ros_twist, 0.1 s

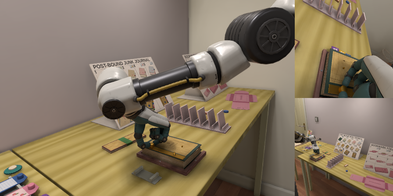R 490 -332 814, 0 0 -100, -90 -43 0, 3, tips 17 34 106, 19 58 108, 7 45 62, -10 43 56, -22 42 51. Base. Camera 541 181 1092, -8 -97 -25, -99 10 -5

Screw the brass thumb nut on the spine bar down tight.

twist: {linear: {x: 0.000, y: 0.000, z: 0.000}, angular: {x: 0.00, y: 0.00, z: 0.08}}
gripper: {position: 0.000}
thumb: {thumb_x: -0.010, thumb_y: -0.030, thumb_z: 0.010}
index: {index_x: 0.000, index_y: 0.040, index_z: 0.020}
middle: {middle_x: 0.000, middle_y: 0.000, middle_z: 0.000}
ring: {ring_x: 0.000, ring_y: 0.000, ring_z: 0.000}
little: {little_x: 0.000, little_y: 0.000, little_z: 0.000}
cmd_vel: {linear: {x: 0.000, y: 0.000}, angular: {z: 0.00}}
